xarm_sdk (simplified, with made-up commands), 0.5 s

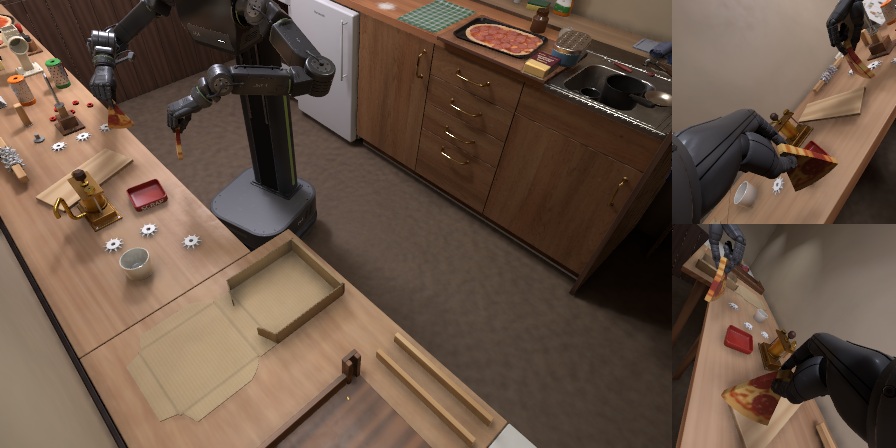R 521 -75 182, 26 21 -94, 74 58 33, 0, tips 13 31 104, 14 47 105, 5 36 60, -8 34 54, -18 33 48. L 522 211 192, 26 -20 -95, -74 58 -32, 0, tips 13 -31 104, 14 -47 105, 6 -36 60, -8 -34 54, -18 -33 48. Base. Camera 1230 1197 970, -58 -36 -73, -52 85 -1
right.set_servo_cartesian([521.4, -74.9, 182.0, 160.7, -0.2, 128.0])
right.set_gripper_position(0)
right.move_thumb(13.1, 31.0, 103.7)
right.move_index(13.5, 47.3, 104.8)
right.move_middle(5.4, 36.4, 60.0)
right.move_ring(-8.3, 33.6, 53.6)
right.move_little(-17.6, 33.0, 48.3)
left.set_servo_cartesian([521.9, 211.1, 191.9, -161.1, 0.2, -128.0])
left.set_gripper_position(0)
left.move_thumb(13.1, -31.2, 104.1)
left.move_index(13.9, -47.0, 105.0)
left.move_middle(5.6, -36.4, 60.0)
left.move_ring(-8.4, -33.7, 53.7)
left.move_little(-17.5, -32.9, 48.3)
base.move(0.0, 0.0, 0.0)

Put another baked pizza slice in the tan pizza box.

right.set_servo_cartesian([520.9, -71.4, 182.3, 160.8, 0.0, 128.0])
right.set_gripper_position(2)
right.move_thumb(13.1, 32.1, 103.4)
right.move_index(13.3, 46.4, 104.5)
right.move_middle(5.4, 36.3, 59.9)
right.move_ring(-8.3, 33.7, 53.6)
right.move_little(-18.1, 33.3, 48.9)
left.set_servo_cartesian([521.5, 214.8, 191.1, -161.0, 0.0, -128.0])
left.move_thumb(13.1, -31.7, 103.8)
left.move_index(14.1, -46.8, 104.6)
left.move_middle(5.6, -36.3, 60.6)
left.move_ring(-8.5, -33.8, 53.6)
left.move_little(-17.2, -32.9, 48.1)
base.move(6.4, 65.0, -1.2)
